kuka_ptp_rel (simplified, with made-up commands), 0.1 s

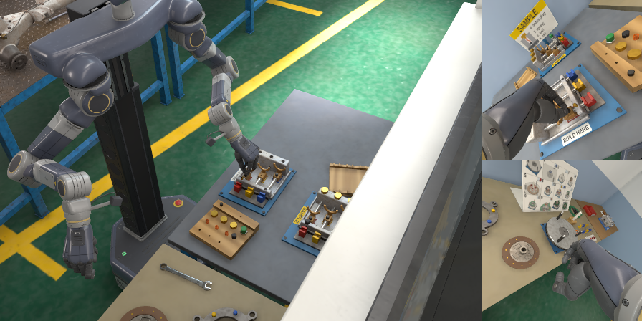R joints 107 53 -78 111 34 -83 39, 356 -521 222, 0 0 -100, 67 -75 0, 10, tips 18 29 106, 18 65 108, 6 43 74, -10 40 66, -21 39 59. L joints 80 32 -127 113 -6 -72 61, 383 128 66, 0 -1 -100, -100 -7 0, 0, tips 15 -43 124, 17 -54 126, 7 -44 71, -10 -40 63, -21 -39 56. Torso joints 619. Base. Camera 1122 -849 1358, -43 55 -71, 80 60 -2

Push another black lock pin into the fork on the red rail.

R: GRIP(10.4)
L: PTP_REL {A1 0.09, A2 0.06, A3 -0.33, A4 -0.33, A5 -0.18, A6 0.37, A7 0.30}
L: SET_ring({ring_x 0.0, ring_y -0.9, ring_z -0.3})
